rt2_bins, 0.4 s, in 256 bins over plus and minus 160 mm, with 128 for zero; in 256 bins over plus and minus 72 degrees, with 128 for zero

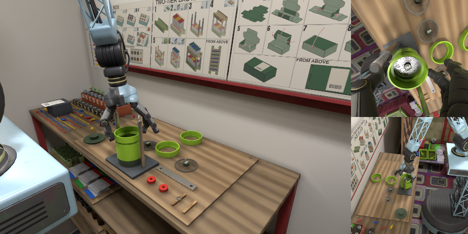R 513 215 924, 7 -7 -99, 85 -52 10, 94, tips 0 -63 176, 30 95 176, 0 54 178, -30 95 176. Base. Camera 81 -400 1275, 69 62 -38, 66 -75 -2

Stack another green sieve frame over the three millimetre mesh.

0 128 127 124 128 127 128 123 128 128 128 128 128 128 128 128 128 128 128 128 128 128 128
